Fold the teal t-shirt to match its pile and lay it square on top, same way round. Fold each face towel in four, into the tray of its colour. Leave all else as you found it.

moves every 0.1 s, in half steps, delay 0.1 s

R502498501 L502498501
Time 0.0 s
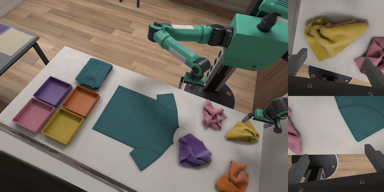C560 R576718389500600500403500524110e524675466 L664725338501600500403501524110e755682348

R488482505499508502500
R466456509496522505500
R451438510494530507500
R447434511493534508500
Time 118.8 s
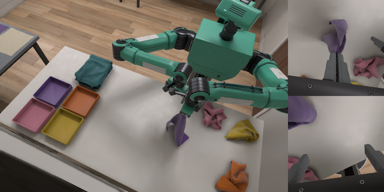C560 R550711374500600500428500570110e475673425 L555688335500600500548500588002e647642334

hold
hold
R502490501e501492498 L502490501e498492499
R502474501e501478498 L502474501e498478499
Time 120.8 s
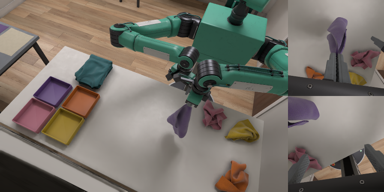C560 R550686374500600500428500570110e475648425 L554663335500600500549500587002e647616334

hold
hold
hold
hold
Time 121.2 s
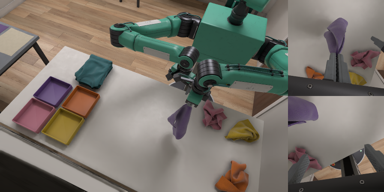C560 R550686374500600500428500570110e475648425 L554663335500600500549500587002e647616334

hold
hold
hold
hold
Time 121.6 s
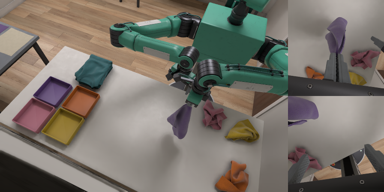C560 R550686374500600500428500570110e475648425 L554663335500600500549500587002e647616334

hold
hold
hold
hold
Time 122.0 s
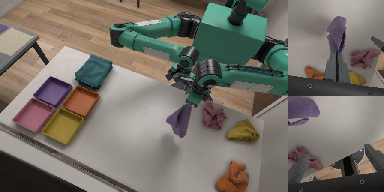C560 R550686374500600500428500570110e475648425 L554663335500600500549500587002e647616334

hold
hold
hold
hold
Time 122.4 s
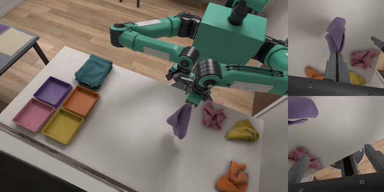C560 R550686374500600500428500570110e475648425 L554663335500600500549500587002e647616334

hold
hold
hold
hold
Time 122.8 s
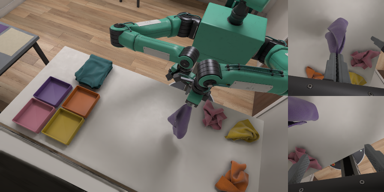C560 R550686374500600500428500570110e475648425 L554663335500600500549500587002e647616334

hold
hold
hold
hold
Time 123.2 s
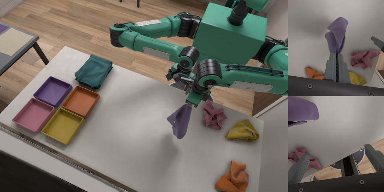C560 R550686374500600500428500570110e475648425 L554663335500600500549500587002e647616334

hold
hold
hold
hold
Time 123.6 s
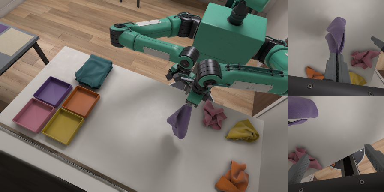C560 R550686374500600500428500570110e475648425 L554663335500600500549500587002e647616334

hold
hold
hold
hold
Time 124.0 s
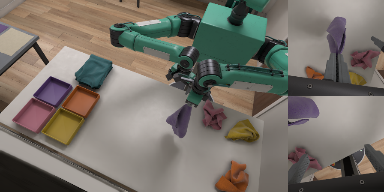C560 R550686374500600500428500570110e475648425 L554663335500600500549500587002e647616334

hold
hold
hold
hold
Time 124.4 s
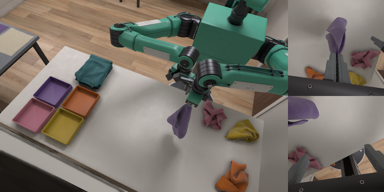C560 R550686374500600500428500570110e475648425 L554663335500600500549500587002e647616334

hold
hold
hold
hold
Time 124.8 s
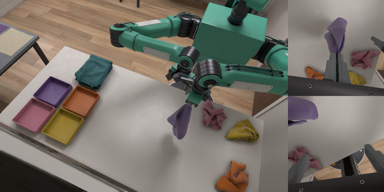C560 R550686374500600500428500570110e475648425 L554663335500600500549500587002e647616334

hold
hold
hold
hold
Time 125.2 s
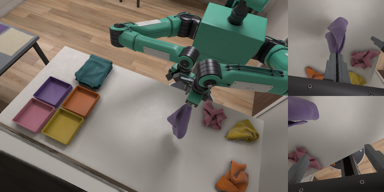C560 R550686374500600500428500570110e475648425 L554663335500600500549500587002e647616334

hold
hold
hold
hold
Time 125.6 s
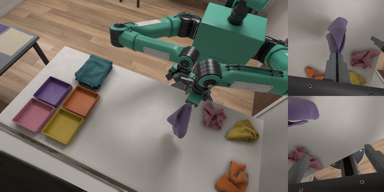C560 R550686374500600500428500570110e475648425 L554663335500600500549500587002e647616334

hold
hold
hold
hold
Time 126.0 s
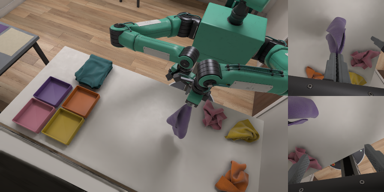C560 R550686374500600500428500570110e475648425 L554663335500600500549500587002e647616334

hold
R493496496505510491495
R482494490510518480500
R476492489511522476495
R476492489511522476500
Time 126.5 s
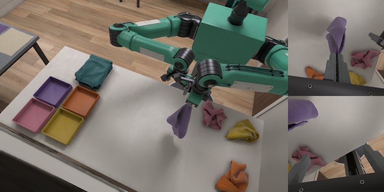C560 R547685372512599505436504577100e472651429 L554663335500600500549500587002e647616334

R478492489511522476495
R478492489511522476500
R479492487511522476495
R479492487511522476500
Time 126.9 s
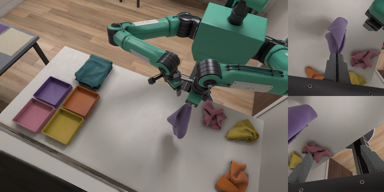C560 R541683369533594510452507588090e469655435 L554663335500600500549500587002e647616334

R479492487514522475495
R479490487514522475500
R479490485511522476495
R479490485511522478500
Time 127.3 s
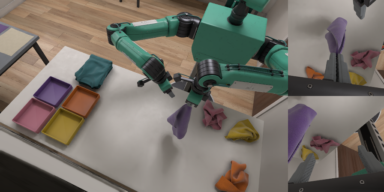C560 R535682366551585512468506595080e468659439 L554663335500600500549500587002e647616334

R479490485511524476495 L504498501
R479490485511522476500
R477490485511522476495
R479490485511522476500
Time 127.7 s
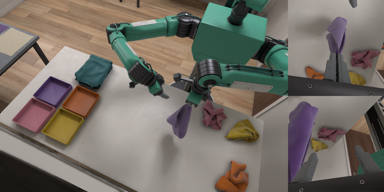C560 R531680363565576509483502599070e467663443 L554663335500600500549500587002e648616334

R491490483505522475497e496510513
R504490478500520473495
R511490476495518474496
R511492476495518474494
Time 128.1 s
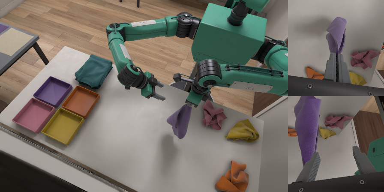C560 R530678358580560499500503600059e466666447 L555663335500600500549500587002e648616334

R511494478495518474500
R509492478496518472496
R509492476496518472500
R509492476497518474497
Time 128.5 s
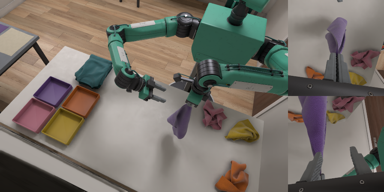C560 R531677353589544488512504599055e465671450 L554663335500600500549500587002e648616334

R509492478497518474500
R509490478495520474496
R507490477495520474500
R507490477496518472496
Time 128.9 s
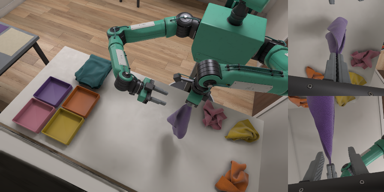C560 R533676348593526474526503597048e465676453 L554663335500600500549500587002e648616334

R505490476496518472500
R505492476495518474500
R504494487498512485500
hold
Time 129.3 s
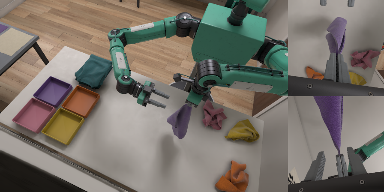C560 R533674344593510463537500593044e466681455 L554663335500600500549500587002e648616334

hold
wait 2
R504498501
R508498500498500499500
hold
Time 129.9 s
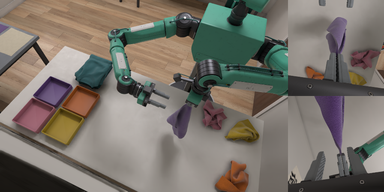C560 R533674344592509463537500593044e466681455 L554663335500600500549500587002e648616334

hold
hold
R518494497500500500497
R534488491500500500495e503492476
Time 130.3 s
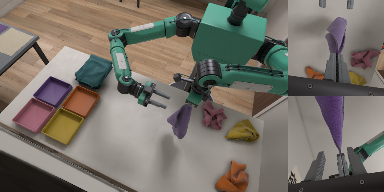C560 R534674343592509463537500593041e466682454 L554663335500600500549500587002e648616334

R543486490500500500497
R543486490500500500495
R543488490
R541488489
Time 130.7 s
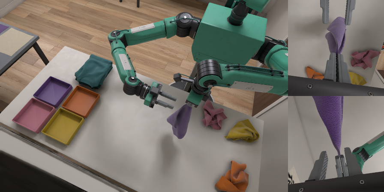C560 R543671341593509463537500593034e467680450 L555663335500600500549500587002e648616334

R536492490
R536496490
R535498487
R535498487499500502496
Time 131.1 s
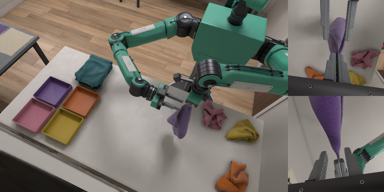C560 R550671338593509463537500593034e468681445 L554663335500600500549500587002e647616334

R535498487
R533498489500500500495
R523498492
R511500497500500500495
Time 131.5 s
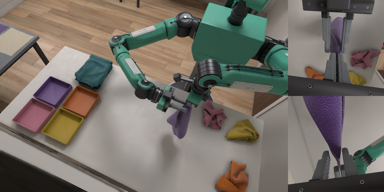C560 R556671335593509463537500593025e469681440 L555663335500600500549500587002e647616334

hold
R502498501500500500495
R502498501
R504500501500500500497
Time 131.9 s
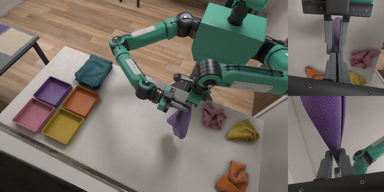C560 R556671335593509463537500593015e469681440 L554663335500600500549500587002e647616334

hold
hold
R503500503
R503504503
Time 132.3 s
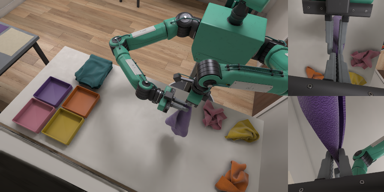C560 R556671335593509463537500593012e469681440 L554663335500600500549500587002e647616334

R502514501
R502526501
R504532501
R504532501
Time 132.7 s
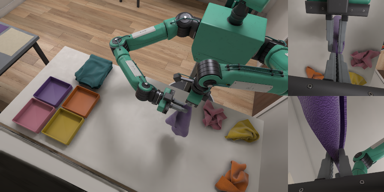C560 R556676335593509463537500593012e470684441 L554663335500600500549500587002e647616334

R504532501e502510501
R504532501
R502532501
R502532501
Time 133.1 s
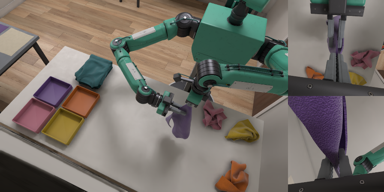C560 R556683335593508463537500593012e470687441 L555663335500600500549500587002e647616334

R503532503
R503532503
R504532501
R504528501
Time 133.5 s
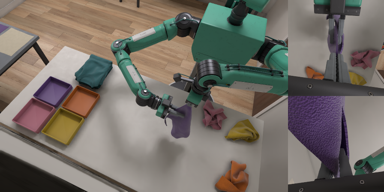C560 R556690335593508463537500593012e471691442 L554663335500600500549500587002e647616334

R504518501
hold
hold
hold
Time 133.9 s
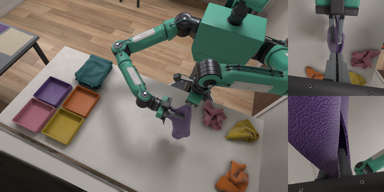C560 R556693335593508463537500593012e471692442 L554663335500600500549500587002e647616334

hold
hold
hold
hold
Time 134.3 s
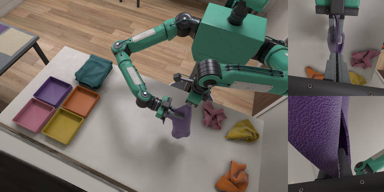C560 R556693335593509463537500593012e471692442 L554663335500600500549500587002e647616334

hold
hold
hold
hold
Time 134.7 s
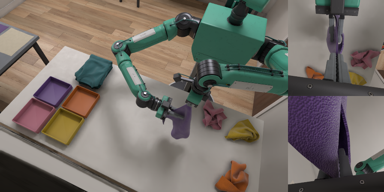C560 R556693335593509463537500593012e471692442 L554663335500600500549500587002e647616334

hold
hold
hold
hold
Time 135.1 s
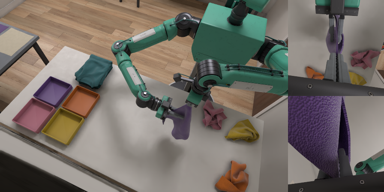C560 R556693335593509463537500593012e471692442 L554663335500600500549500587002e647616334

hold
hold
hold
hold
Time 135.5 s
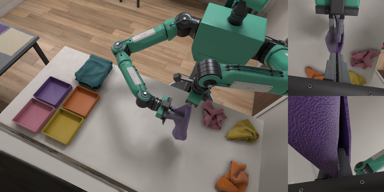C560 R556693335593509463537500593012e471692442 L554663335500600500549500587002e647616334

hold
hold
hold
hold
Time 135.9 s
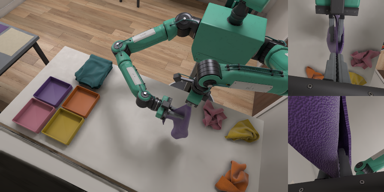C560 R556693335593509463537500593012e471692442 L554663335500600500549500587002e647616334

hold
hold
hold
hold
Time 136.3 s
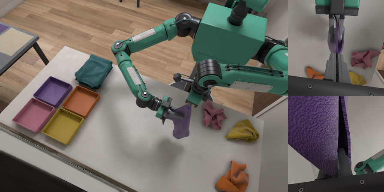C560 R556693335593509463537500593012e471692442 L554663335500600500549500587002e647616334

hold
hold
hold
hold
